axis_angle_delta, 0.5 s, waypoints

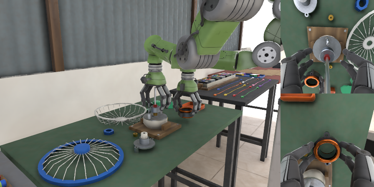R 344 -150 823, 0 0 -100, -100 1 0, 66, tips 19 -41 146, 18 40 146, -18 40 146, -18 -41 146. L 412 7 872, 0 0 -100, 100 0 0, 80, tips 18 48 146, 18 -47 146, -18 -48 146, -18 48 147. Base. Camera -145 733 1143, 65 -73 -23, -75 -66 -1

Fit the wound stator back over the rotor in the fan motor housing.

right position: 2.4 5.7 10.2; gripper: 5.1; thumb: -0.1 2.0 -0.4; index: 0.0 -3.2 -0.8; middle: 0.0 -3.1 -0.8; ring: 0.0 3.4 -0.9
left position: -2.9 6.3 4.3; rotation: 0.68 -0.04 -0.73 0.1; gripper: 8.4; thumb: 0.0 0.2 0.0; index: 0.0 -0.3 0.0; middle: 0.0 -0.1 0.0; ring: 0.0 0.2 0.0
base: 0.0 0.0 0.0
